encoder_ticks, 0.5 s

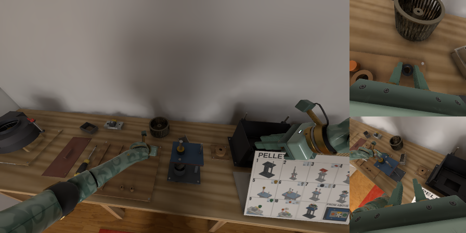R joints 57 80 -57 133 94 -60 -155, 413 -245 349, 46 45 -76, 70 -71 0, 27. L joints 32 22 -52 67 23 -47 -124, 569 193 18, 63 -6 -77, -9 -100 0, 29. Torso joints 421. Base. Camera 123 9 698, 73 8 -67, 11 -99 0
2695,2963,1401,3566,3119,1364,283,27,2417,2298,1459,2808,2311,1508,632,29,421,0,0,2048

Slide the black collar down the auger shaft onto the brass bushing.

2695,2964,1401,3567,3119,1364,283,27,2416,2315,1465,2857,2332,1465,642,25,421,0,0,2048
